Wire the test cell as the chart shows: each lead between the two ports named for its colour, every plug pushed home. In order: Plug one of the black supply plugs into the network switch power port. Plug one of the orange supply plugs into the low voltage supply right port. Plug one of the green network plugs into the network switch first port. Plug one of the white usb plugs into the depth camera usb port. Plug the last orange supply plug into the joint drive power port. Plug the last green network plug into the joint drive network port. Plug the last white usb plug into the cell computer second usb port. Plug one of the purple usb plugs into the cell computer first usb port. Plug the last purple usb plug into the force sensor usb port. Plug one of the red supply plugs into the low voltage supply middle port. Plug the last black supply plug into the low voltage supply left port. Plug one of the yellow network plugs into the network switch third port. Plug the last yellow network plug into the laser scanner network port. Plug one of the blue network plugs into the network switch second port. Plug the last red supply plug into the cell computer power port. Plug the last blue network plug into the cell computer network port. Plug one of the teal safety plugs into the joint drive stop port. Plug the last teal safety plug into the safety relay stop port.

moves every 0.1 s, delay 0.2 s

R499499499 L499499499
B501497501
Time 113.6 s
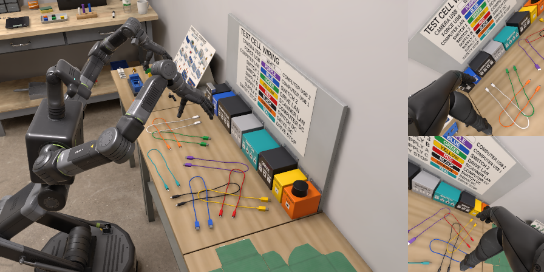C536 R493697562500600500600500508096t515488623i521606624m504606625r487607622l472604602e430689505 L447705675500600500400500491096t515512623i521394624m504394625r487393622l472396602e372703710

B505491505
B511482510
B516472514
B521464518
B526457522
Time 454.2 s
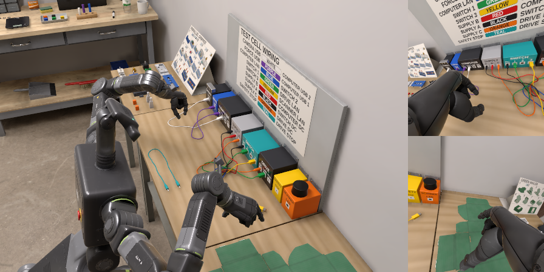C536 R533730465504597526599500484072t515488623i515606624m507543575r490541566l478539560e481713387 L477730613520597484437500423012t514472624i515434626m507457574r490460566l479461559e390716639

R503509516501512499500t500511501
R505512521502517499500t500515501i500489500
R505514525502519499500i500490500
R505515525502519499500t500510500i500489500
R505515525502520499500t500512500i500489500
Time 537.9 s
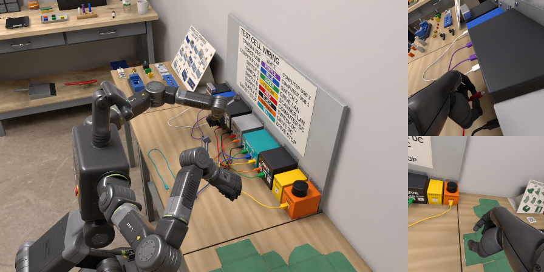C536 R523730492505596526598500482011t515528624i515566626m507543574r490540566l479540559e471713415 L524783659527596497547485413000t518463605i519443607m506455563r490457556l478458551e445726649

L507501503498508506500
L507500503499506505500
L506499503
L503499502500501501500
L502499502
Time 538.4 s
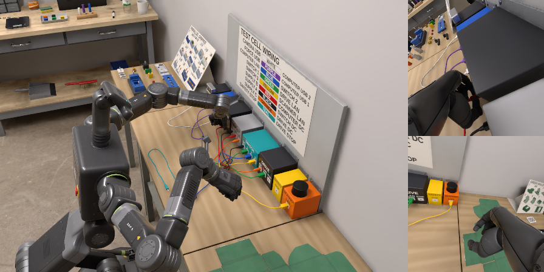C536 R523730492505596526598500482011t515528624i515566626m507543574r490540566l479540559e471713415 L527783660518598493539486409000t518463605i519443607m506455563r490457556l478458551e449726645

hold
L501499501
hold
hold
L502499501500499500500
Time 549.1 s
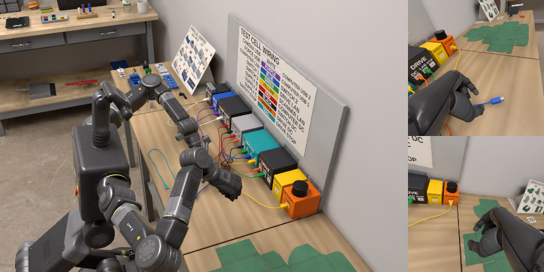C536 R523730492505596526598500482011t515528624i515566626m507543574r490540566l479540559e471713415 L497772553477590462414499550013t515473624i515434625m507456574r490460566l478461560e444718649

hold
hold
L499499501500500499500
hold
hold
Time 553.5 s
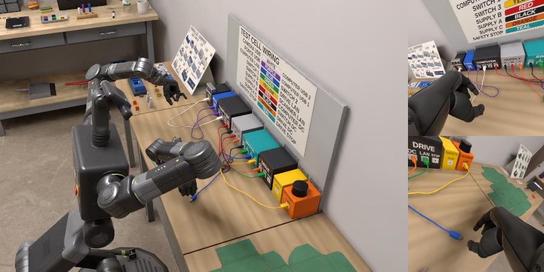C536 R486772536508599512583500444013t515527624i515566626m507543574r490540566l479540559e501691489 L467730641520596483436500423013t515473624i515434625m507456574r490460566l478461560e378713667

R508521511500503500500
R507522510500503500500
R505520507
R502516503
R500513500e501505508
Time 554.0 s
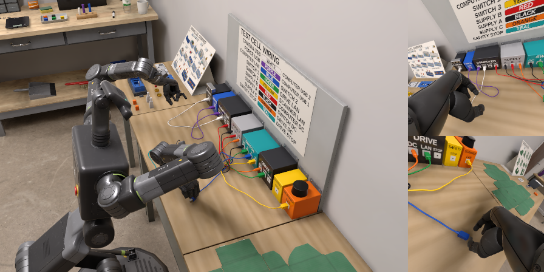C536 R489781541508599511581500441013t515527624i515566626m507543574r490540566l479540559e504698496 L467730642520596483436500423013t515473624i515434625m507456574r490460566l478461560e378713667

R499508499e500503506
R499505499
hold
R500500499
hold
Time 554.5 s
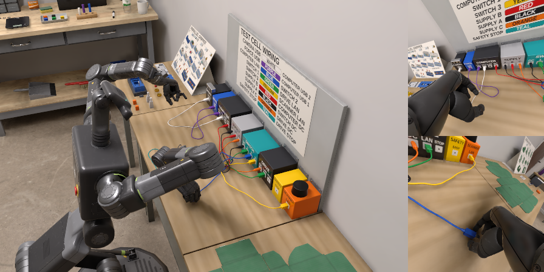C536 R489786541508599511581500441013t515527624i515566626m507543574r490540566l479540559e504700498 L467730641520596483436500423013t515473624i515434625m507456574r490460566l478461560e378713667

Rt500505500i500494500
hold
Rt500505500i501494500
Rt500504500i501494500
Rt500504500i501494500
Rt500504500i501494500
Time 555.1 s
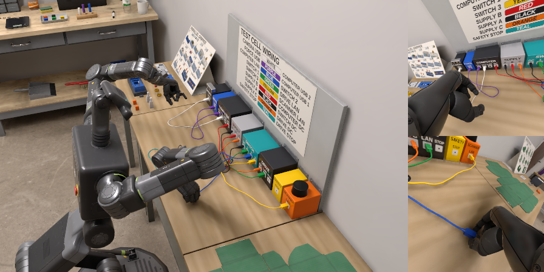C536 R489786541508599511581500441004t515532624i516560626m507543574r490540566l479540559e504700498 L467730641520596483436500423013t515473624i515434625m507456574r490460566l478461560e378713667

Rt501507498i501491497
Rt502523491i504476489m500500497r500500498l500500498
Rt505536481i508465478r500500497
Rt506539478i508463476m500500497l501500497
Rt506540478i508462476m500500497r500500497
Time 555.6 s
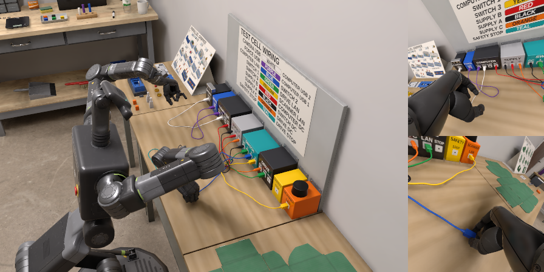C536 R489786541508599511581500441000t515534624i517556626m506543572r490540565l479540558e504700498 L467730641520596483436500423013t515473624i515434625m507456574r490460566l478461560e378713667

R499497499m500500497r500500497l501501498
R499493499m500500497l500500498
R500488499m500500497r500500497l500500498
R500482498
R499476498m500500497r500501497l500501498
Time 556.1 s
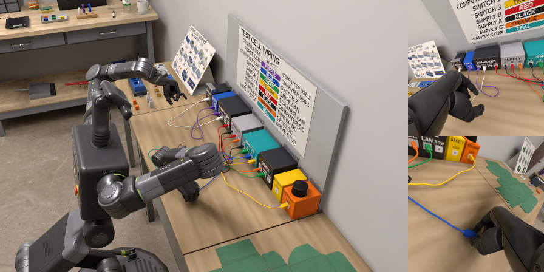C536 R489785542508599511581500441000t514536624i516556625m507544568r490540561l479540555e504699497 L467730641520596483436500423013t515473624i515434625m507456574r490460566l478461560e378713667

R499474499
R500478499
R500486499t508538479m500501498r500501498l500501498
hold
hold
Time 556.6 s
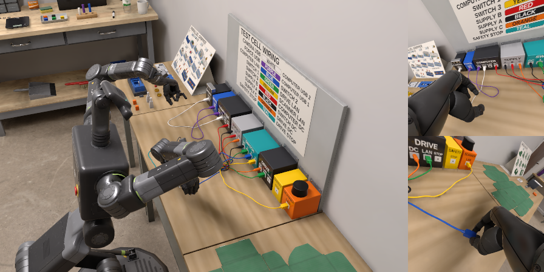C536 R489775541508599511581500441000t514536624i516556625m507544565r490541558l478541553e502693493 L467730641520596483436500423013t515473624i515434625m507456574r490460566l478461560e378713667

Rr500502499
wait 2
R502496502502500502500 L502499494501503499500
R506492507505500506500 L505499489503506497500
R511487513508499510500 L508499482504511495500
R514484517510497513500 L511498477505515494500
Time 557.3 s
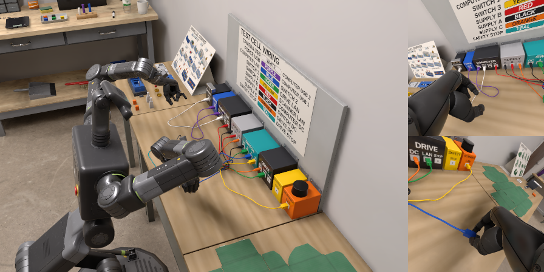C536 R490773542506599512581502441000t514536624i516556625m507545563r490543556l478542551e502693490 L468730640521596483434501425013t515473624i515434625m507456574r490460566l478461560e378713667

R516482519511497515500 L513498474505517493500
R517481520512497516500 L514499473504518492500
R517482521512497516500 L514500473504518491500
R517482521511497516500e503510485 L513499474503518491500
R517482521511497517500 L513499474503518491500
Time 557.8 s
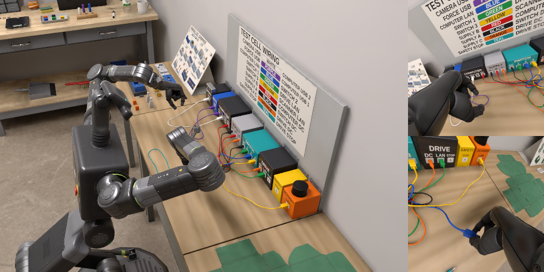C536 R496765552482594529579531447000t515536624i516556625m507545563r490543556l478542551e504698477 L474730630527595485418515444013t515473624i515434625m507456574r490460566l478461560e380713668

R517482521511497517500 L513498474502517490500e501500500
R517483521511497517500 L513499473502518490500
R516484519510497515500 L513499474501518490500
R512487515508498512500 L513502474500518491500
R508490511506499509500 L513504475500517490500
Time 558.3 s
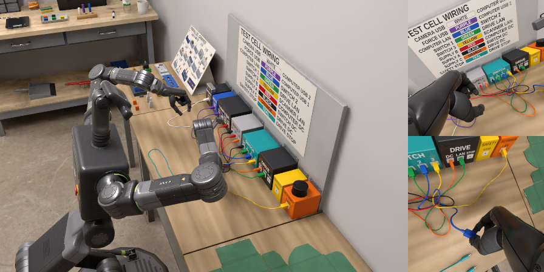C536 R504757564455579543568561459000t515536624i516556625m507545563r490543556l478542551e506704475 L482730617537591479409531472013t515473624i515434625m507456574r490460566l478461560e382714668

R504494506504500505500 L514508475500518490500
R501497501 L513511475499518490500
L514512475498518491500
L514512475498518491500
L514512475498518491500e518500500
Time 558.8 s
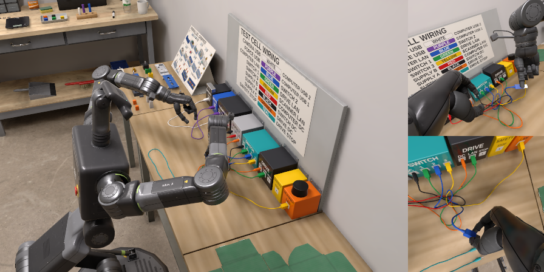C536 R507753568446570547561571465000t515536624i516556625m507545563r490543556l478542551e507707476 L489733605543584467411545500013t515473624i515434625m507456574r490460566l478461560e386716669

L514512476497517491500e519499500
L513511478497516492500e520496499
L511510480497514493500e520498499
L510508482497513494500e521505499
L510508484497512494500e521518501
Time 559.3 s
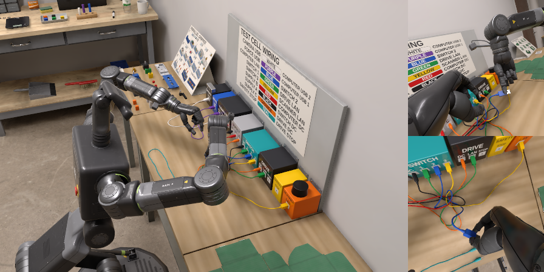C536 R507753568447570548561571465000t515536624i516556625m507545563r490543556l478542551e507707476 L496739593542577451421557523013t515473624i515434625m507456574r490460566l478461560e396715669

L510507484497511494500e523534501
L509508484497511495500e523542500
L507507486497510496500
L506505488497509496500
L503502492498505497500
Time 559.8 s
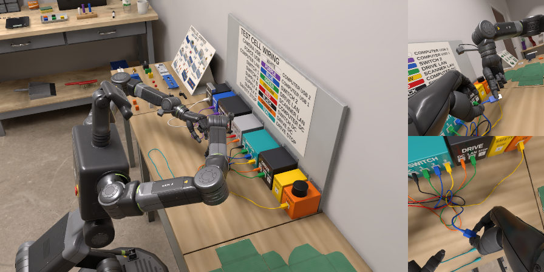C536 R507753568447570548561571465000t515536624i516556625m507545563r490543556l478542551e507707476 L501744585537570440432565534013t515473624i515434625m507456574r490460566l478461560e406730669

hold
hold
hold
hold
L501502496
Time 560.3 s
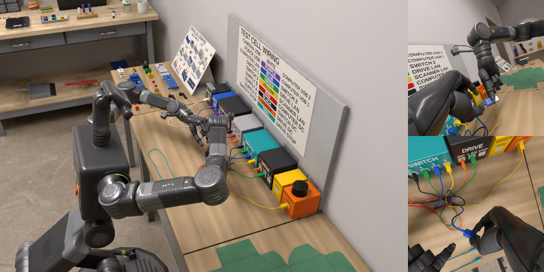C536 R507753568447570548561571465000t515536624i516556625m507545563r490543556l478542551e507707476 L502744582536568436437568537013t515473624i515434625m507456574r490460566l478461560e408735668

L502505493
L504508488
L506510486499501501500
L506510486
L504509489
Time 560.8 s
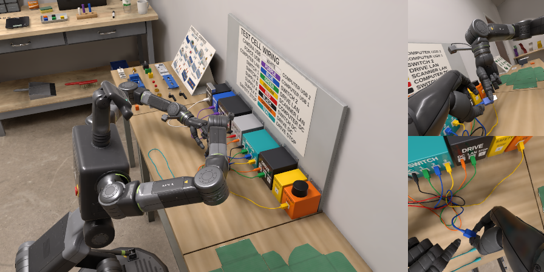C536 R507753568447570548561571465000t515536624i516556625m507545563r490543556l478542551e507707476 L504748579535568435436568537013t515473624i515434625m507456574r490460566l478461560e412736667

L503508490
Rt509538479m500500499 L502507491
L502505492
L501503495
L501501497
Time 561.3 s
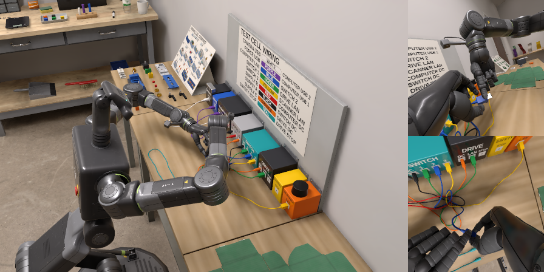C536 R507753568447570548561571465000t516535624i516556625m507545563r490543556l478542551e507707476 L506752574534567435436568536013t515473624i515434625m507456574r490460566l478461560e416736666

L500500498
Rt504538479
Lt500497500i500502500
Lt500495500i500504500
hold
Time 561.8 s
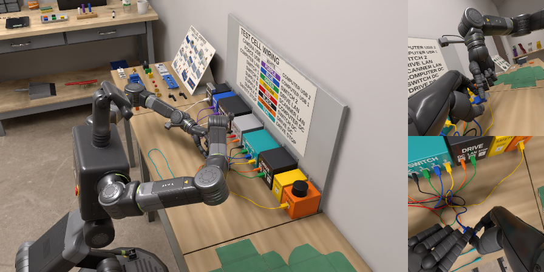C536 R507753568447570548561571465000t520536624i516556625m507545563r490543556l478542551e507707476 L507753574535567435436568536012t515473624i515434625m507456574r490460566l478461560e417736666

Rt502538480 Lt500496500i500504500
Lt500496500i501504500
Lt500496500i501505500
Lt500501500i500501500
Rt501538480 Lt501486495i502515495m500500499r500500499l501500499
Lt503471487i505529486m500500497r500500497l501500497
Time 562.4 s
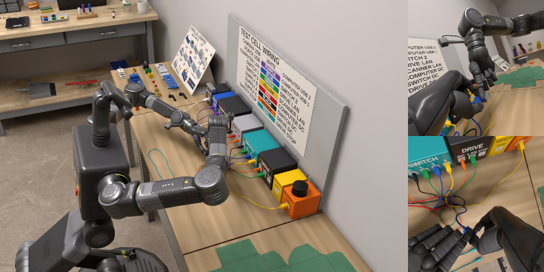C536 R507753568447570548561571465000t519536624i516556625m507545563r490543556l478542551e507707476 L507753574535567435436568536004t515467625i516439626m507456574r490460566l478461560e417736666

Lt505461479i508537478
Lt505463480m500500497r500500497
Lt505463480i507537478m500500497r500500497l500500498
Rt501538480i509461475 Li508537478m500500497l501500498
Lm500500497r500500497l501499498
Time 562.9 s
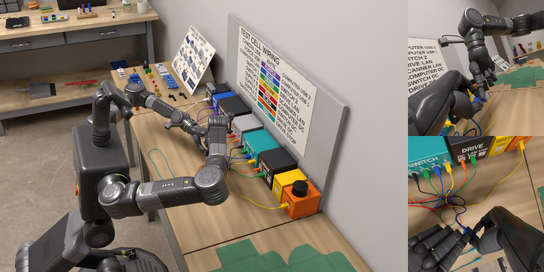C536 R507753568447570548561571465000t519536624i516556625m507545563r490543556l478542551e507707476 L507753574535567435436568536001t515464623i516441625m507456570r490460563l479461557e417736666

Lm500500497r500499497l500499498
hold
Lm500500497r500499497l500500498
Rt500538480
L499498500m500500497r500499498l500499498
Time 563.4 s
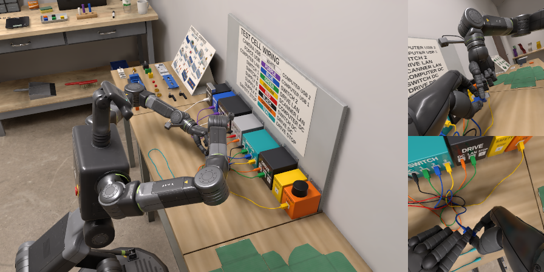C536 R507753568447570548561571465000t518536624i516556625m507545563r490543556l478542551e507707476 L507753574535567435436568536001t515464624i516440625m507456566r490459559l479459554e417736666

hold
hold
L499499500m500499499r499498499
hold
hold
Rt499521492i504478490
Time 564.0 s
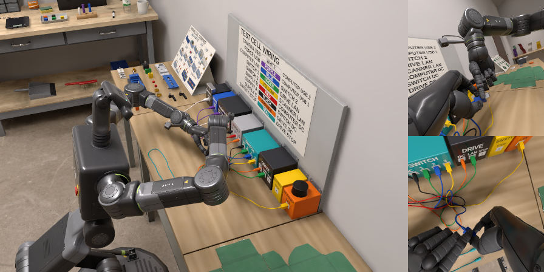C536 R507753568447570548561571465000t518536624i516556625m507545563r490543556l478542551e507707476 L506753574535567435436568536002t515464624i516440625m507455562r490457556l478458551e417736666

Rt501500500i500499500
Rt500499500i500501500
Rt500499500i499501500
Rt499499499i499502499
Rt499498499i499502499
Rt498495500i499507500m500499504r500499504l500499503
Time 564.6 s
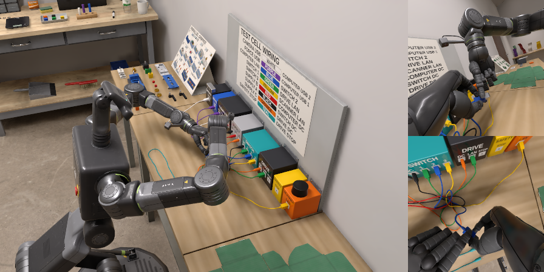C536 R507753568447570548561571465004t519532624i516558626m507545563r490543556l478542551e507707476 L506753574535567435436568536002t515464624i516440625m507455562r490457556l478458551e417736666

Rt497495500i499506500
Rt498498500m500499508r500498507l501498506
Rt498500500i500501500l500499503
R500498498r499501503l500500503
R502495497m499501503r500500502l500500502
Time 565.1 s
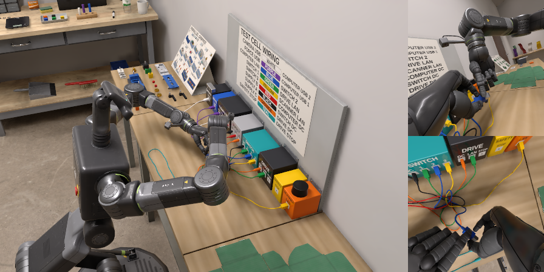C536 R507753568447570548561571465011t516528624i515565625m507543569r490541562l478540556e507707476 L506753574535567435436568536002t515464623i516440625m507455562r490457556l478458551e417736666

R505491494m499500502r500500502
R508487491m500500502
R510484489m500500502r500499501l501500501
R511483489r500499501
R510485490
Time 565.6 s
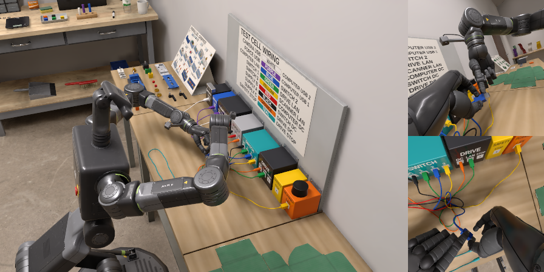C536 R509750566447570548561571465011t515528624i515565626m506543573r490541565l478540558e507706473 L506753574535567435436568536002t515464623i516440625m507455562r490457556l478458551e417736666

R507489492l500499501
R504493495
hold
hold
hold
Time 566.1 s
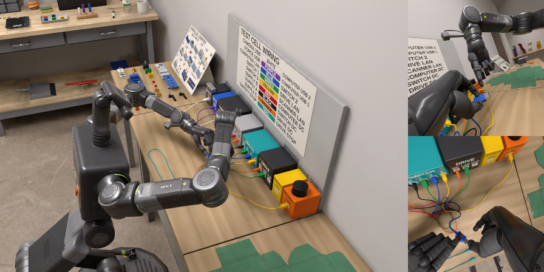C536 R513744562447570548561571465011t515528624i515565625m506543574r490540566l479539560e506705472 L506753574534567435436568536002t515464623i516440625m507455562r490457556l478458551e417736666

R499499499
R499499498 L499499498
R500497491499499498500 L499499497501498502500
R501495482497498495500 L499498497502497505500
R502492472497497492500 L499497498504495507500
R503491467496496490500e491491476 L499498498504495509500
R503490462496495489500e489491472 L500497499505493510500
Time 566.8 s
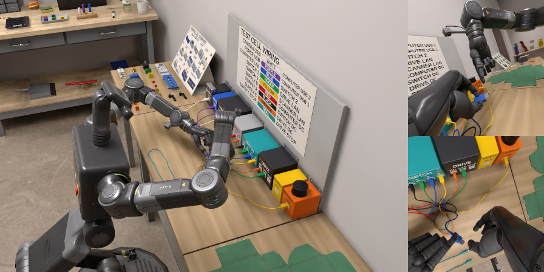C536 R514743556450574544566566464011t515528624i515565625m506543574r490540566l479539560e505703467 L506753573533571437431563536002t515464623i516440625m507455562r490457556l478458551e419724665

R504489457495495487500 L500498499505492513500
R504488452495494485500 L501497501506490514500
R505487448495494484500 L501498500505490515500
R504487447496494483500 L501498500505489515500
R504487447496493483500 L501498500504489516500
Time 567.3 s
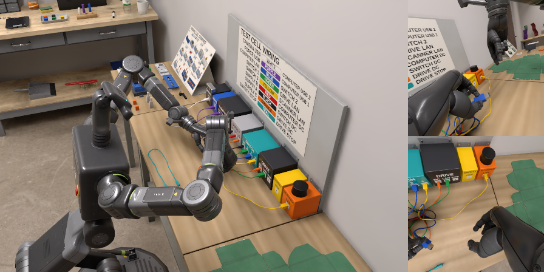C536 R517739535465587535582546467011t515528624i515565625m506543574r490540566l479539560e498701450 L506752573524581447415545529002t515464623i516440625m507455562r490457556l478458551e422691653

R504487447497493483500e473509456 L501498500504490516500
R504488447497493484500e471514456 L500498500503490516500
R504488448497493484500e468517457 L500498500502490516500
R504488448497493483500 L501498500501490516500
R503489452498494484500 L500499500501491515500e504487479
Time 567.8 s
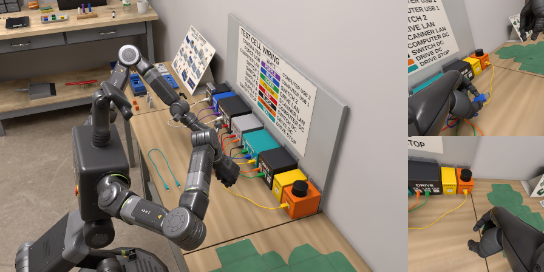C536 R521733508488595527595519476011t515528624i515565625m506543574r490540566l479539560e485707428 L507752573510588454403518514002t515464623i516440625m507455562r490457556l478458551e424672635

R502491462499495487500 L500499500500492512500
R501493474499496491500 L500499501500494508500
R500495488
hold
R499499501
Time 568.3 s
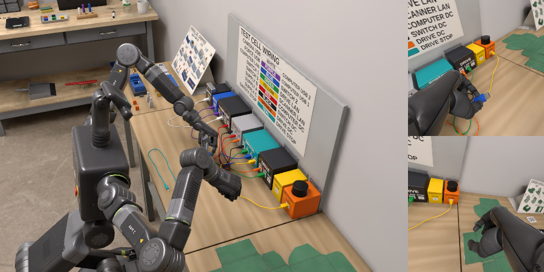C536 R523730491504597525599500483011t515528624i515565625m506543574r490540566l479539560e473717415 L507752573499589454400500503002t515464623i516440625m507455562r490457556l478458551e425668629

hold
hold
hold
hold
R498498502 L499499502
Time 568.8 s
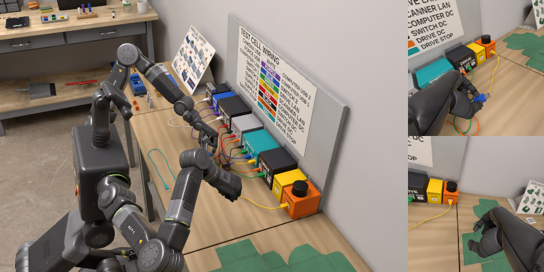C536 R523730491504597525599500483011t515528624i515565625m506543574r490540566l479539560e472717415 L507752573499589455400500503002t515464623i516440625m507455562r490457556l478458551e425668628

hold
hold
R498499501
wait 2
L498499504500497500500e498500501
L498501510501494500500e496500503
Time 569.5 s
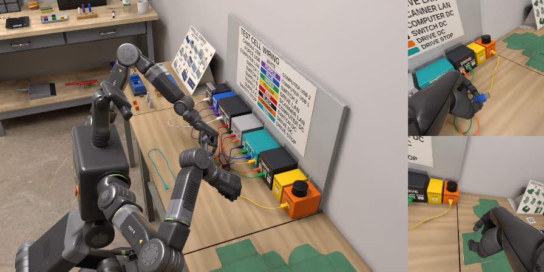C536 R523730491504597525599500483011t515528624i515565625m506543574r490540566l479539560e473717415 L507752574499589455400500503002t515464623i516440625m507455562r490457556l478458551e425668629

L498502516501491500500e494501507
L498502518500490500500e493503510
L498502519500489500500t506464481e493504511
L499503520501487500500e493504510
L499504525501484500500e492507514
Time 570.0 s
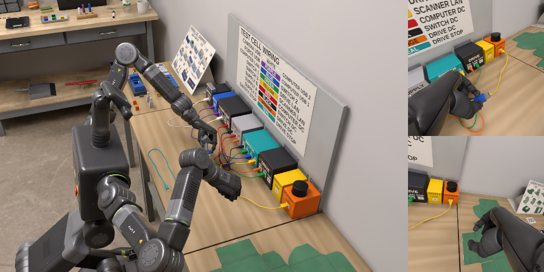C536 R523730491504597525599500483011t515528624i515565625m506543574r490540566l479539560e473717415 L507754580505589456401500489002t515464624i516440625m507455562r490457556l478458551e422669633

L499504530501481500500e491514523
L499505534501480500500e492522530
L499505535501479500500e493525531
L499506535501479500500e494526528
L499505533502479500500e496526524
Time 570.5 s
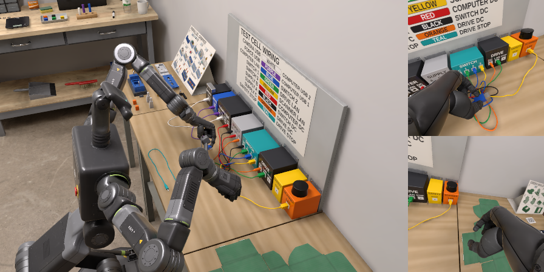C536 R523730491504597525599500483011t515528624i515565625m506543574r490540566l479539560e473717415 L507756595518590461409500459002t516464624i516441625m507455562r490457556l478458551e418677644

L499506533502479500500e497526521
L499505533502479500500e499525518
L499506534501479501500e500524516
L499505534501478501500e502524514
L499506534501478501500e503525513
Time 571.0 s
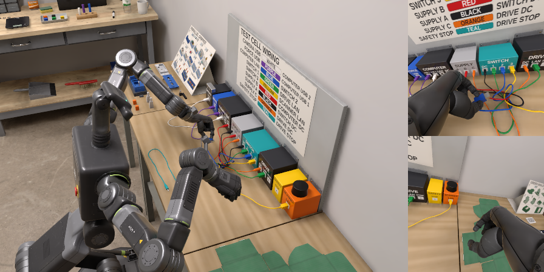C536 R523730491504597525599500483011t515528624i515565625m506543574r490540566l479539560e473717415 L507759612530591471429501430002t516464624i516441625m507455562r490457556l478458551e417690654

L500506533501479500500e504524511
L500506533501479501500e505516506
L500506534501479501500e505506501
L500506533501479501500e506505500
L500506533501479501500e507511502
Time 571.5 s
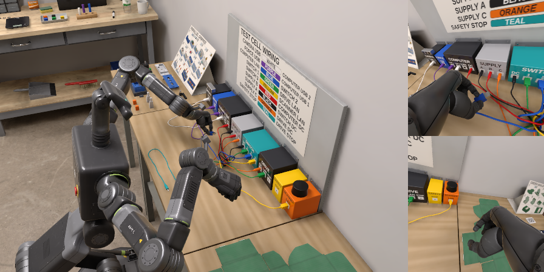C536 R523730491504597525599500483011t515528624i515565625m506543574r490540566l479539560e473717415 L508763629536592485459501409002t517465624i516441625m507455562r490457556l478458551e418699658

L500506533501479501500e509514502
L500507534501479501500e509507499
L500506533501479501500
L500506533500479501500
L500505533500479501500
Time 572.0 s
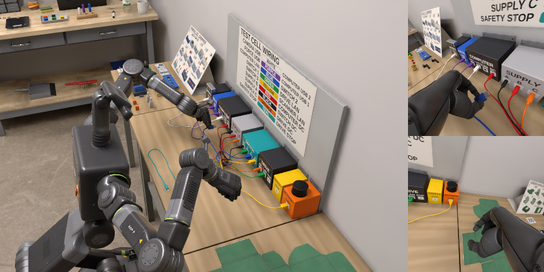C536 R523730491504597525599500483011t515528624i515565625m506543574r490540566l479539560e473717415 L508767646537593499494501400002t518465624i516441625m507455562r490457556l478458551e422703658

L500506534500479501500
L502507532501481501500t500463481e513515499
L505508529501483501500
L510512523500488501500
L515514516500493500500
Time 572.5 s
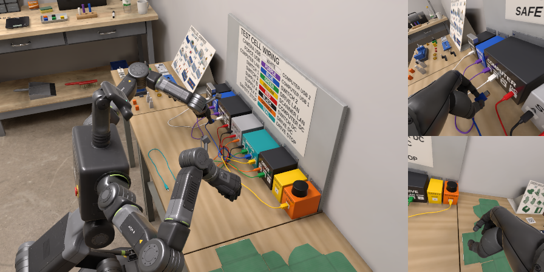C536 R523730491504597525599500483011t515528624i515565625m506543574r490540566l479539560e473717415 L510771662534594511527502404002t519465624i516441625m507455562r490457556l478458551e428708657

L515514510
L512510506
L506504503
hold
Lt499463481i508538477
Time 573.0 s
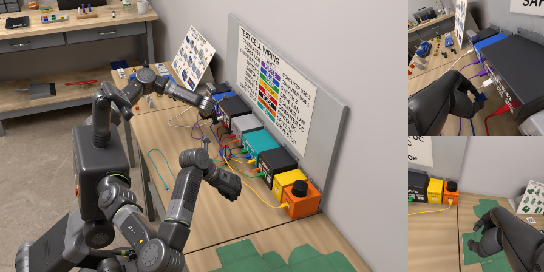C536 R523730491504597525599500483011t515528624i515565625m506543574r490540566l479539560e473717415 L516776667533594513533501406002t519465624i516441625m507455562r490457556l478458551e435712655

hold
hold
hold
hold
hold
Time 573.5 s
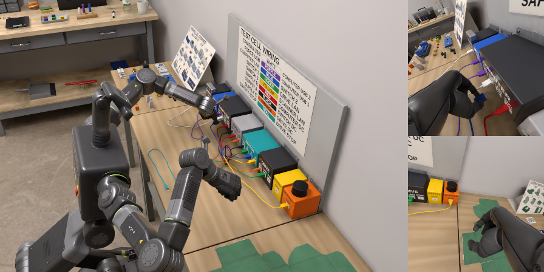C536 R523730491504597525599500483011t515528624i515565625m506543574r490540566l479539560e473717415 L516776667533594513533502406002t516465624i516441625m507455562r490457556l478458551e435712655

hold
hold
hold
hold
hold
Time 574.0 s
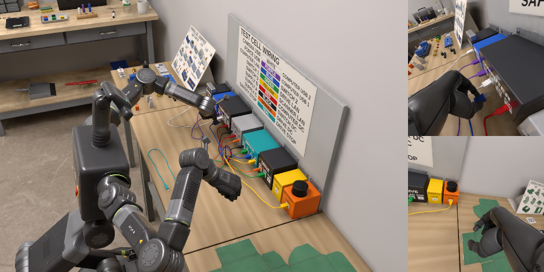C536 R523730491504597525599500483011t515528624i515565625m506543574r490540566l479539560e473717415 L516776667533594513533502406002t515465624i516441625m507455562r490457556l478458551e435712655

hold
hold
hold
hold
hold
